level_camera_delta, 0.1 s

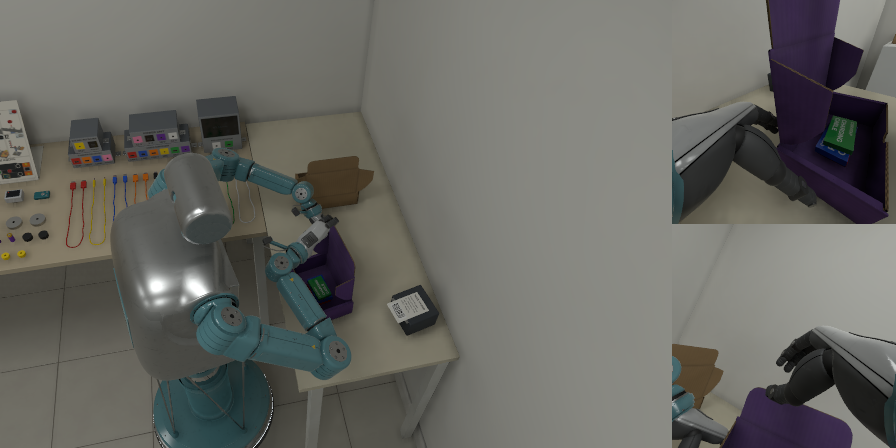R 46 1285 1032, 36 58 73, 64 -72 25, 33, tips 15 23 125, 22 70 126, 4 71 125. L 47 1518 1097, -13 81 -58, -98 -1 21, 96, tips 15 12 123, 21 -106 124, 4 -107 126. Base. Camera 2387, 5 78 63, 100 -6 0

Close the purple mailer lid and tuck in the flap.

R518493506510501474500t500500500i500500500 L500509491493504502500t500499500i500500500m500500500 B500500500
